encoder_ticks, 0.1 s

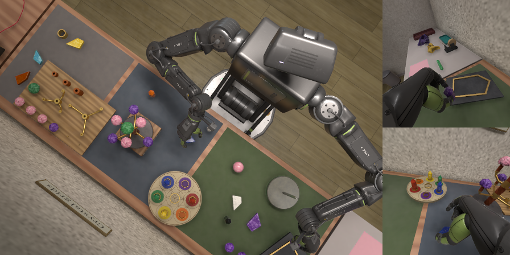R joints 35 42 -59 137 15 -89 98, 399 -80 128, 14 40 -91, 95 -32 1, 42, tips 15 7 125, 15 86 125, 7 43 74, -10 41 66, -21 39 60. L joints 73 79 -82 107 41 -82 127, 481 519 174, 38 -2 -92, -8 -100 0, 10, tips 15 -30 124, 16 -65 125, 7 -45 62, -10 -42 56, -22 -42 51. Torso joints 453. Base. Camera 450 -51 1452, -7 -5 -100, -60 80 0
2445,2521,1374,3603,2216,1041,3168,42,15,7,125,15,86,125,7,43,74,-10,41,66,-21,39,60,2881,2952,1115,3261,2515,1114,3488,10,15,-30,124,16,-65,125,7,-45,62,-10,-42,56,-22,-42,51,453,0,0,2048

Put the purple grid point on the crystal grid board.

2444,2523,1375,3603,2216,1043,3169,43,15,7,125,15,86,126,7,43,74,-10,41,66,-22,39,60,2881,2952,1115,3262,2514,1112,3488,0,16,-43,120,17,-52,121,7,-45,62,-11,-42,56,-21,-41,52,453,-8,-40,2032
